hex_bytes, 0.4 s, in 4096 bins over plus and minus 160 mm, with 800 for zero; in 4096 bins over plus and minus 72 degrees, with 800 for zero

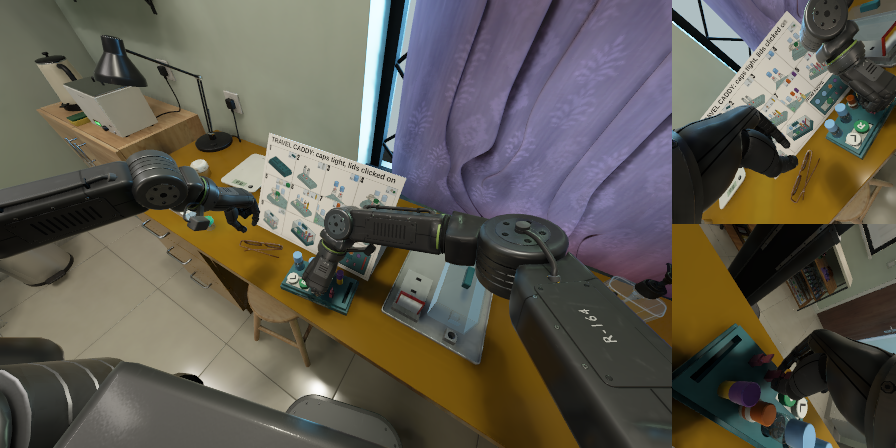R -40 562 281, -18 96 21, -40 12 -91, 2, tips 12 29 104, 13 50 105, 5 38 53, -8 36 47, -17 33 45. L -195 405 351, 0 100 0, -69 0 -73, 5, tips 13 -27 104, 13 -53 106, 6 -36 62, -8 -34 56, -18 -32 50. Base. Head 14 49. Camera 1369, 0 75 66, 100 0 0

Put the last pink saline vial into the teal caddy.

82381285B800800800FFF800800800800800800800800800800800800800800800800800800800800800F18800800800800800800800800800800800800800800800800800800800800
